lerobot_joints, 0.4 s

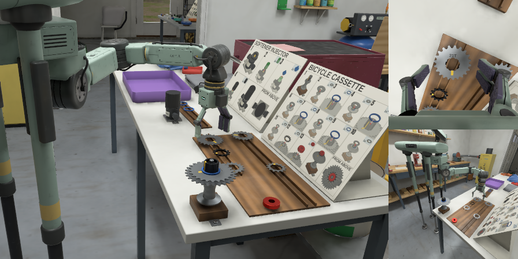R joints -38 92 83 112 -94 -95 22, 661 -144 845, 0 0 -100, 99 -11 0, 100. Torso joints 617. Base. Camera -237 -908 1322, 68 63 -37, 70 -72 5
{"j1.pos": -37.7, "j2.pos": 92.3, "j3.pos": 83.2, "j4.pos": 112.2, "j5.pos": -94.4, "j6.pos": -95.4, "j7.pos": 21.7, "grip.pos": 84, "t1.pos": 616.8, "forward.pos": 0.0, "left.pos": 0.0, "turn_left.pos": 0.0}

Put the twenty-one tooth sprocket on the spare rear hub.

{"j1.pos": -37.7, "j2.pos": 92.0, "j3.pos": 83.6, "j4.pos": 112.4, "j5.pos": -94.0, "j6.pos": -95.1, "j7.pos": 21.5, "grip.pos": 84, "t1.pos": 616.7, "forward.pos": 0.0, "left.pos": -0.1, "turn_left.pos": 0.0}
